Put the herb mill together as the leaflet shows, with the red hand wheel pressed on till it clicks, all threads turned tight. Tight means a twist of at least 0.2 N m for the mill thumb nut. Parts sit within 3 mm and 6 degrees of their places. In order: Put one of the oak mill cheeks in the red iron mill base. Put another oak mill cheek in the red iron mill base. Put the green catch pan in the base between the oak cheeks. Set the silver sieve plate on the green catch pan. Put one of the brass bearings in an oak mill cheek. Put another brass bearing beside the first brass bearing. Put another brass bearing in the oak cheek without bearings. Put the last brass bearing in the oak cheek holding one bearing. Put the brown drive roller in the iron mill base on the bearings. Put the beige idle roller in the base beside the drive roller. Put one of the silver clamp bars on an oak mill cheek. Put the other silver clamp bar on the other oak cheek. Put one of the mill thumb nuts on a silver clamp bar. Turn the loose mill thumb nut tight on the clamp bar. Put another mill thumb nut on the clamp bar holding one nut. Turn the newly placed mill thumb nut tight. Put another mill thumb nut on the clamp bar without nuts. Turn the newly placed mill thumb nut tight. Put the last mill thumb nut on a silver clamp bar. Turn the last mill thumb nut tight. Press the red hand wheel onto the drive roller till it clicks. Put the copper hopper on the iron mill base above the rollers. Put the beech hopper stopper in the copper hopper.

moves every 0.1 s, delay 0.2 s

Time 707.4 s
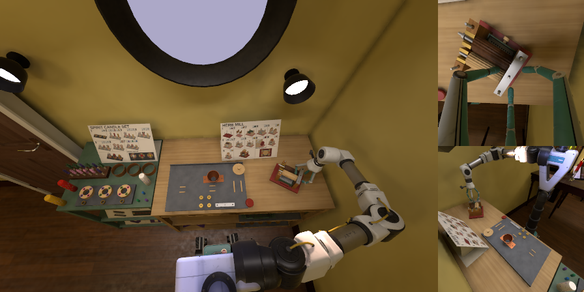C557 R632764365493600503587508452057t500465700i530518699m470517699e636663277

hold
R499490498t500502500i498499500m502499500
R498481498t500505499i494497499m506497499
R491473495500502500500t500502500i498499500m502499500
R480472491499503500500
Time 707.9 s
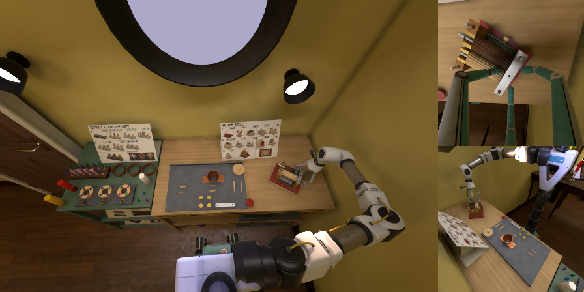C557 R632764364493600503587508452053t500467700i529516700m472516700e637663276

R461481485499507500500
R444493481499511499500m499501500
R430504477498515499500
R423510475498518499500
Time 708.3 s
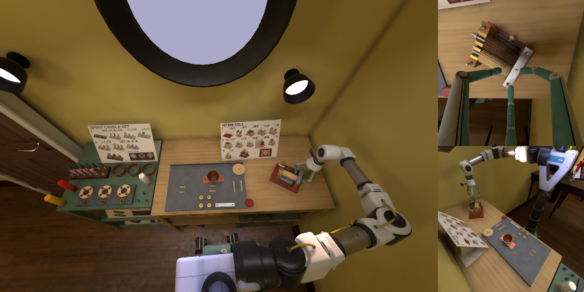C557 R625757362493600503585507448049t500469700i527516700m473515700e637660274

R419512473498520500500
R418513472498520500500
R417513472498521500500e494508518
R417513473498521500500
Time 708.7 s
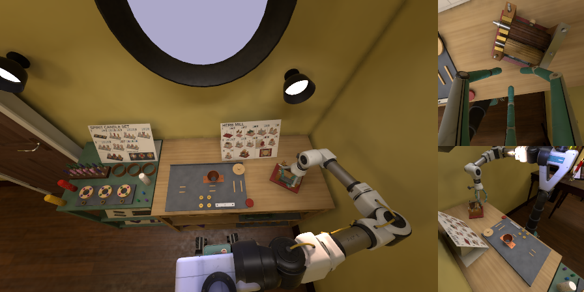C557 R602760355495600503574505433050t500469700i527516700m473516700e638661273

R417513473498521500500
R417513473498521499500
R418513472498521499500
R418513472499521499500
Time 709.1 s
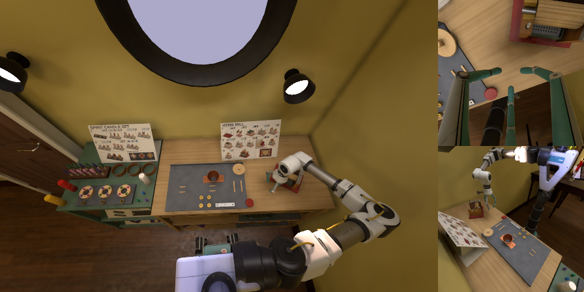C557 R581764348496600502560504420050t500469700i527516700m473516700e636664280

R418513473499521499500
R417513473499521499500e466530547
R418514473499521499500e460531549
R419513474499521499500
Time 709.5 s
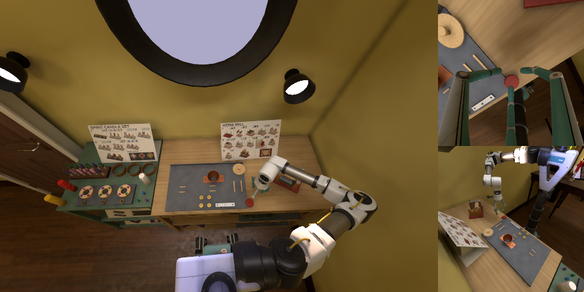C557 R553769339498600501539502408050t500469700i527516700m473516700e629671293

R423512475499520499500
R428511476500519499500
R435510478500516499500
R443510480500512500500
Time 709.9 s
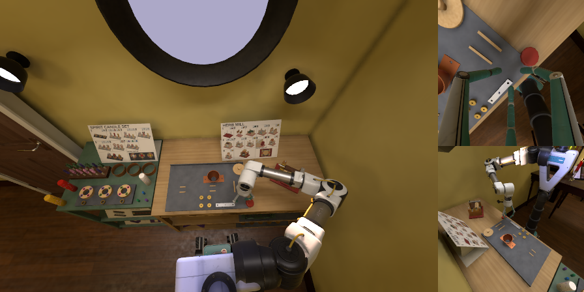C557 R532772332499600500520501402050t500469700i527516700m473516700e616682308

R454511484500508500500
R464514487500505500500
R477516492
R487516495
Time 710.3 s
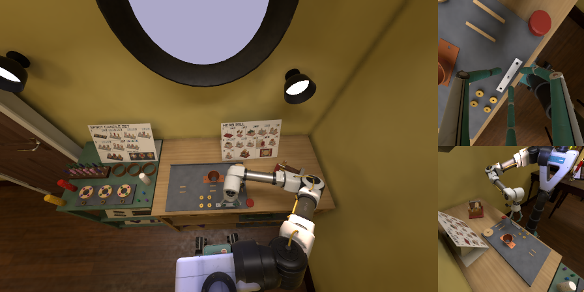C557 R514776326500600500506500400050t500469700i527516700m473516700e601691318

R494512497
hold
hold
R499500499
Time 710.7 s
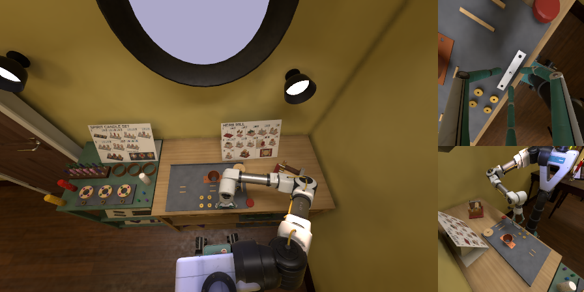C557 R508781324500600500503500400050t500469700i527516700m473516700e596696319

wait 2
R500506499
R501514499e502502497
R501518498e501503497
R500517499
